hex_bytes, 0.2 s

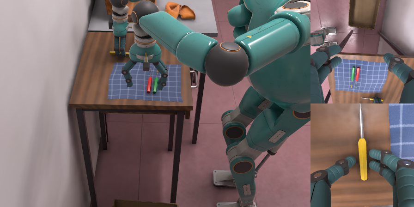R -119 910 1299, 0 100 2, -11 2 -99, 23, tips 0 -20 145, 12 20 146, -12 19 146. L -17 753 906, 0 100 0, -100 0 0, 75, tips 0 47 145, 12 -45 147, -12 -45 147. Base. Camera 1693, 1 68 73, 100 -2 0

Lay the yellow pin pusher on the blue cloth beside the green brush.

7FC801837800800800DE58008208008007E38008007E380080080080080080080068B800800800800800800800800800800800800
